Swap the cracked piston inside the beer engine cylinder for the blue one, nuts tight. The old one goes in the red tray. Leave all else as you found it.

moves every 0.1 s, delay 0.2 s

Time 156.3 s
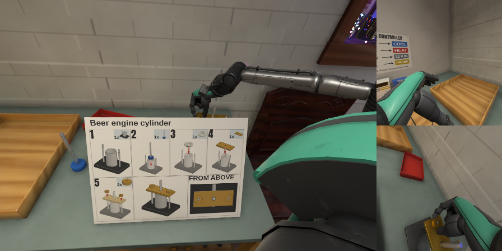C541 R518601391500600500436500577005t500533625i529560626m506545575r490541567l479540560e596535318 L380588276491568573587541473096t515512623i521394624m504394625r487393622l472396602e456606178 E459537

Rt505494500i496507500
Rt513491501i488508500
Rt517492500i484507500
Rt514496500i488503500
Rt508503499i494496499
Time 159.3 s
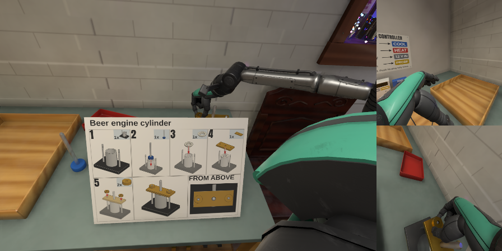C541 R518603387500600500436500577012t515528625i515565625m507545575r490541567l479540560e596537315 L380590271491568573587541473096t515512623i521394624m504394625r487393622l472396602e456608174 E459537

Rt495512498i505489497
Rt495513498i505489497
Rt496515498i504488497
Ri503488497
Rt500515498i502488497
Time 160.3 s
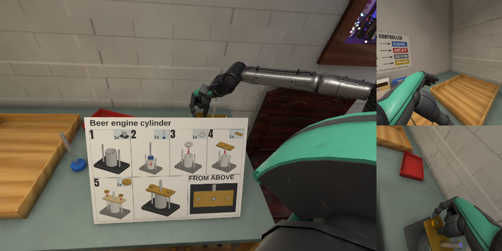C541 R518601391500600500436500577004t498534624i532560625m506545575r490541567l479540560e596535318 L380588276491568573587541473096t515512623i521394624m504394625r487393622l472396602e455606178 E459537

Rt514491501i486509500
Rt517493500i484506500
Rt513498500i489501500
Rt507505499i496494500
Rt502511498i500489498
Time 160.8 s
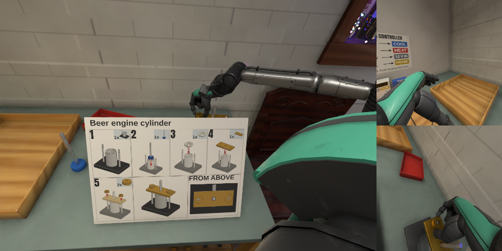C541 R518603387500600500436500577018t512525625i517570625m506545575r490541567l479540560e596537315 L380590271491568573587541473096t515512623i521394624m504394625r487393622l472396602e456608174 E459537

Rt501513498i501487498
Rt498511498
Rt497510498i502490498
Rt496511498i504490498
Rt495512498i505490497
Rt495513498i506489497
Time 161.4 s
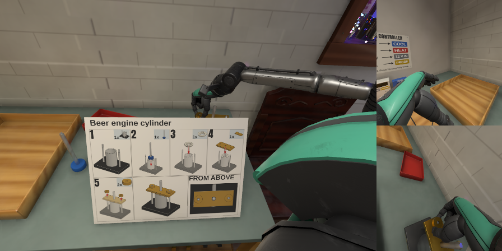C541 R518601391500600500436500577012t514528625i516565626m506545575r490541567l479540560e596535318 L380588276491568573587541473096t515512623i521394624m504394625r487393622l472396602e456606178 E459537

Rt495514498i505488497
Rt497515498i504488497
Rt498515498i501488497
Rt501515498i500488497
Rt501508499i500493498
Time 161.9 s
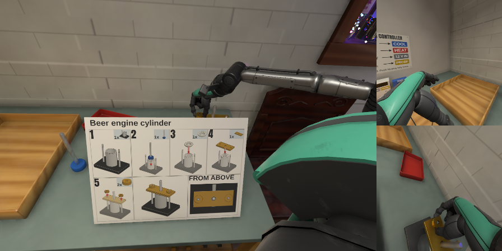C541 R518601391500600500436500577007t504531625i526561625m506545575r490541567l479540560e596535318 L380588276491568573587541473096t515512623i521394624m504394625r487393622l472396602e456606178 E459537

Rt498503500i503499500
Rt495499499i504503500
Rt497498500i502505500
Rt503494500i497508500
Rt511491500i490509500
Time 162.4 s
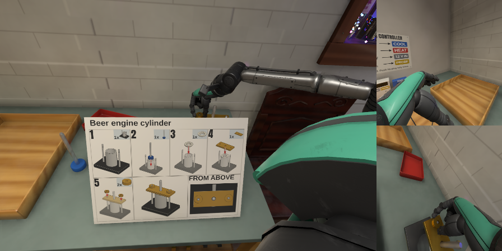C541 R518601391500600500436500577004t498533625i531560625m506545575r490541567l479540560e596535318 L380588276491568573587541473096t515512623i521394624m504394625r487393622l472396602e455606178 E459537

Rt515492500i485507500
Rt499501500i501499500
Rt502500500i499500500m500499500
Rt506498499i495501500m500499499
Rt509495500l500499500
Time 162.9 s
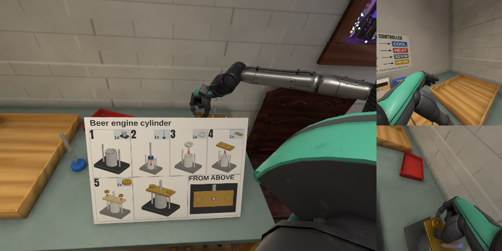C541 R518603387500600500436500577015t505527626i525568626m506545575r490541567l479540560e596537315 L380590271491568573587541473096t515512623i521394624m504394625r487393622l472396602e456608174 E459537

Rt506496499
Rt502508500i498497500
Rt501509499i499495500
Rt501507500i500494500
Rt500501499i500494500
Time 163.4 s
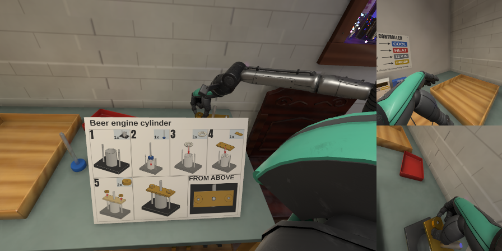C541 R518603387500600500436500577015t515526625i515569626m507544574r490540567l479539560e596537315 L380590271491568573587541473096t515512623i521394624m504394625r487393622l472396602e456608174 E459537

Rt500505499i500497499r500500499
Rt501509498i501493498m500500498r500500498l500500498
Rt501511497i501493497m500500497r500500497
Ri501493498r500500497l501500497
Rm500500497r500500497
Rt501509498m500500497r500500497l501501497
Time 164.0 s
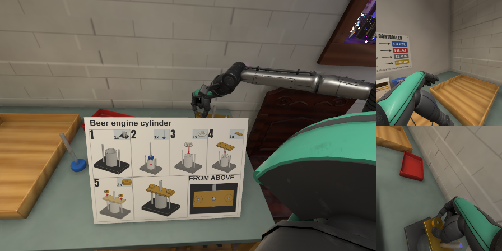C541 R518603387500600500436500577012t515528625i515566625m507544572r490540564l479539558e596537315 L380590271491568573587541473096t515512623i521394624m504394625r487393622l472396602e456608174 E459537

Rm500500497r500500497
hold
Rt501510498m500500497r500500497l500500498
hold
hold
Rm500501498r500501498l500501499
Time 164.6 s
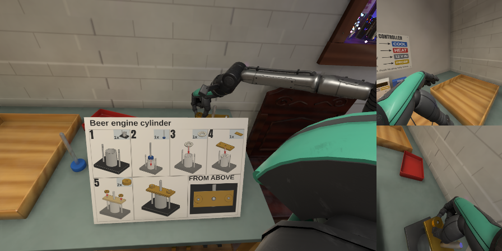C541 R518603387500600500436500577012t515528625i515566625m507544567r490540559l479540554e596537315 L380590271491568573587541473096t515512623i521394624m504394625r487393622l472396602e456608174 E459537

hold
hold
Rr499502499l500501499
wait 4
Rt501505499i501495499m500500501r500500501l500500501
Rt500496500i500504500m500500502r500499502l500500502
Rt500495500i500505500m500500503r500499503l500499502
Ri499504500m500500503l501499502
Rt501498500m500500503r500500502
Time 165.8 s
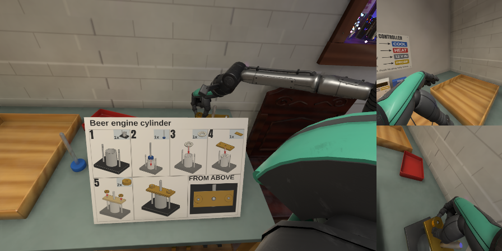C541 R518603387500600500436500577015t515526625i516567625m507545566r490542558l478541553e596537315 L380590271491568573587541473096t515512623i521394624m504394625r487393622l472396602e456608174 E459537

Rt502500500l501500502
Rt502501500i500499500m500500502r500500502
Rt501505500i500496500
Rt500510499i501490499
Rt500513498i501487498m500500501l500500501
Rt498512498i502489498
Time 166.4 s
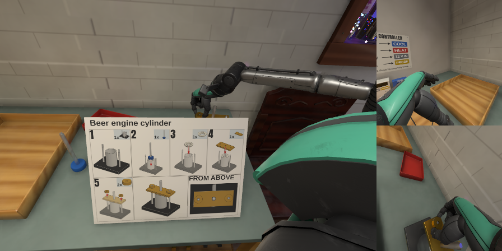C541 R518603387500600500436500577016t516526625i515568625m507545570r490542562l479541556e596537315 L380590271491568573587541473096t515512623i521394624m504394625r487393622l472396602e456608174 E459537

Rt497511497r500500501
Rt496511497i503490497
Rt496512497i504489497m500500501
Rt495513498i505489497
Rt495514498i506488497
Rt495516498i504487497
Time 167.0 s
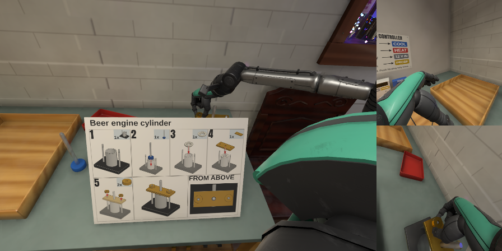C541 R518603387500600500436500577012t513528625i517565625m507545571r490542563l478541557e596537315 L380590271491568573587541473096t515512623i521394624m504394625r487393622l472396602e456608174 E459537

Rt497516498i503487497
Rt499515498i500488497
Rt496504500i504498500
Rt495501499i505502500
Rt495499499i504503500
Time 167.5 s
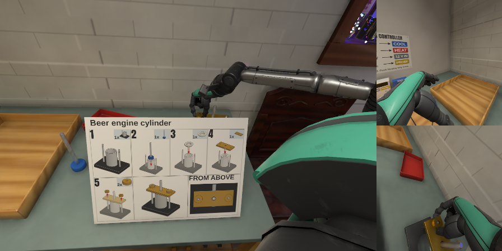C541 R518601391500600500436500577004t502533625i528559625m507545571r490542563l478541557e596535318 L380588276491568573587541473096t515512623i521394624m504394625r487393622l472396602e456606178 E459537

Rt500497500i500505500
Rt507492500i492508500
Rt515491500i486508500
Rt517493500i485506500
Rt512499499i490500499
